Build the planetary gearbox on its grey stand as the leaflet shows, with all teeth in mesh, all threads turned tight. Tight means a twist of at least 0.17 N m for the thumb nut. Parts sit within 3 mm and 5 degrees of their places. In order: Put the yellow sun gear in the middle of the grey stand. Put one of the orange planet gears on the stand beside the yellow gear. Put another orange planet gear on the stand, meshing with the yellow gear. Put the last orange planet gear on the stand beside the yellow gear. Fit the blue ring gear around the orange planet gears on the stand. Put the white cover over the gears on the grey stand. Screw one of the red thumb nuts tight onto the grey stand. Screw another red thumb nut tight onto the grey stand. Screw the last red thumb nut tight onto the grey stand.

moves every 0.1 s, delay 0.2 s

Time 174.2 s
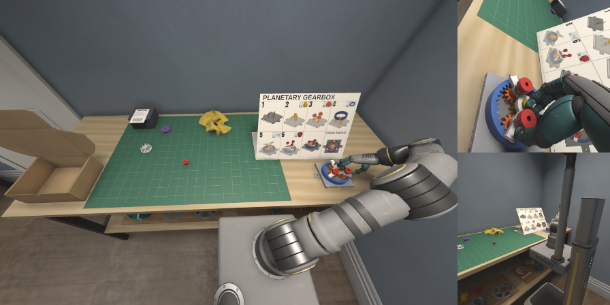C552 R626638332500600500406500533029t513519605i520560605m505560605e589574283

R499499501499462500500
R499499501500482500500t500505500i500496500m500495500
R499499501500494500500t499500500i500496500m500494500
Ri500496501m500497500
Ri500496500m500500499
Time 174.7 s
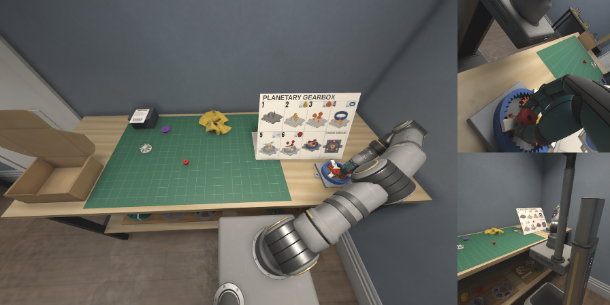C552 R626638332500600500402500479021t513521605i520556605m505555606e591583292

Rt500503499i500499500m500498499
Rt500507499i499499499m500495499
R500500500500511500500t501510498i499497499m500494499
R500500500500532500500
R500500500500552500500i500496499
R500500500500564500500t501509498m499494498
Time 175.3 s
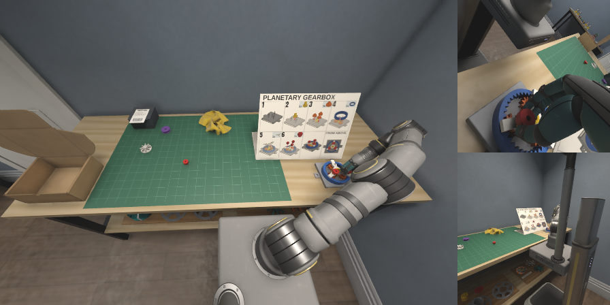C552 R626638332500600500401500485019t513522605i520554605m506553606e591581290

R500500500500568500500t501511498i499495499
R500500500500569500500t501512497m499493497
R499500500501568500500i499495498
R499500500501568500500
R499500500500568500500t502512497m500494498
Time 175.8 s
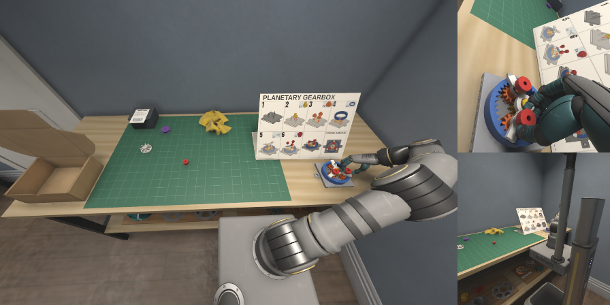C552 R626638332500600499431501572018t512522605i520553605m505552606e582564276

R499500500500568500500i499496499
R499500500500566500500
R499500499500561500500
R499500499500556500500
R499500500500548499500
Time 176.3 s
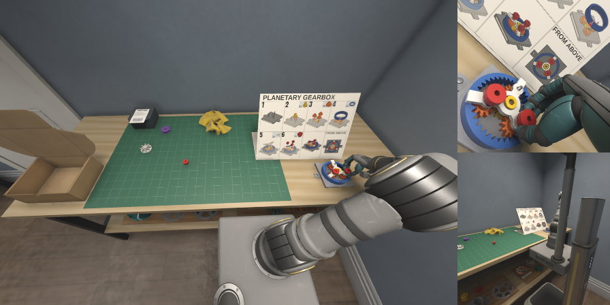C552 R626638332500600499526501597018t512522605i520554605m505553606e563551272

R498500500500541499500
R498500501500535499500
R498500501500533500500i499493498m500492497
R498501501500535500500
R499501501500539500500
